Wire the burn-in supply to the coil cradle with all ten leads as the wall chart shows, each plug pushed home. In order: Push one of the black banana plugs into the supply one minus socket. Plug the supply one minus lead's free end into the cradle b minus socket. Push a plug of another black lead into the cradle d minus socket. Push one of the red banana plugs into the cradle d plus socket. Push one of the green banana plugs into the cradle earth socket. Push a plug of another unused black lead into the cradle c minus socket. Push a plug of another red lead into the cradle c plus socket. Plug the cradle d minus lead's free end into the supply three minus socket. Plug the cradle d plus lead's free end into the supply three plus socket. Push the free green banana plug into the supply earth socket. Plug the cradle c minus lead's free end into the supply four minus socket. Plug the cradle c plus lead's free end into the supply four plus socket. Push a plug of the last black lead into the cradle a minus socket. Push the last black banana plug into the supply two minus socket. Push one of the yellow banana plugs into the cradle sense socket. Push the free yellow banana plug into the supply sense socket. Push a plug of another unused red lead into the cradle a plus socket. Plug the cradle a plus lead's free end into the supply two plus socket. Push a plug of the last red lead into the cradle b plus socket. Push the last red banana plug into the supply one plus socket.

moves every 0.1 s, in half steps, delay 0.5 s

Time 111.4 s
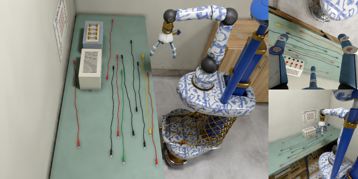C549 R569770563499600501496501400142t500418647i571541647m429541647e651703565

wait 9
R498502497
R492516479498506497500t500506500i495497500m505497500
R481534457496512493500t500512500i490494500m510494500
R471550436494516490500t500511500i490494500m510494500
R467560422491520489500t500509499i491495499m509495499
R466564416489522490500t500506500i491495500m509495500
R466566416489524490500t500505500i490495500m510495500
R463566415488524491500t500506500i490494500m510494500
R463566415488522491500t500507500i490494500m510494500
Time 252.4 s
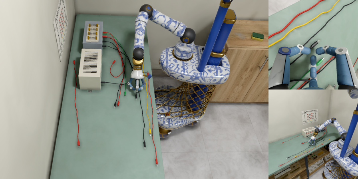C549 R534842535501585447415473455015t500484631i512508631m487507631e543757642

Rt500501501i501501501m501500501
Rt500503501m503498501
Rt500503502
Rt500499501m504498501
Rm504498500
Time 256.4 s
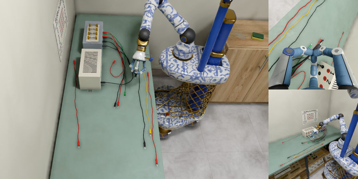C549 R531808547484576437407467484002t500491633i506504630m493506634e562736661

R490494527494534506500
R491496531496540505500
R492498530498542504500
R495500531501540502500
R496502533503540498500
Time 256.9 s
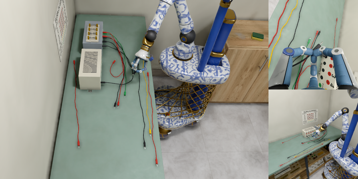C549 R530810554464569437408464514001t500491633i506503630m493506634e593707632

R497502530504540495500
R496502528506540494500
R494504529507538491500
R493506527504538488500
R491506524503538486500
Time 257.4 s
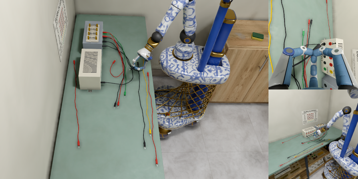C549 R527809561443565450418462544001t500491633i506503630m493506634e604704623

R489510521505538485500
R484512519505534485500
R479516520502530485500
R469522519501522490500i497499498m508494493
R457532514t500505497i498499499m507494495
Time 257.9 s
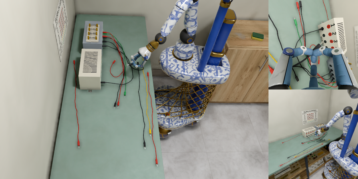C549 R524809570433570475437465569001t500491633i506503630m493506634e608704620

R449538508
R444540501m507494494
R445542498t500506496i497498498m508493493
R444542496i496498498
R446540495t500507495i496498497m509493492
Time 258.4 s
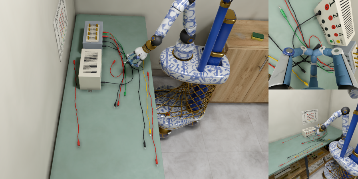C549 R519813576438579496455469584001t500491633i506503630m493506634e600705617

R444540496
R444540496
R444542496
R449540496
R450536495e452538501
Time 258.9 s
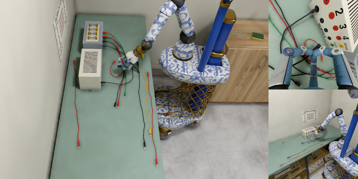C549 R505824577439579497455469584001t500491633i506503630m493506634e583712613

R465524496
R485510498
Rt500506496i497498498m508493493
Ri498499499m507494494
Rt500505496
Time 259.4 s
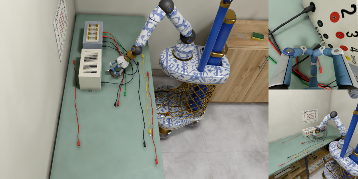C549 R489836576439579497456469584001t500491633i506503630m493506634e566724610

hold
hold
R500498500
hold
hold
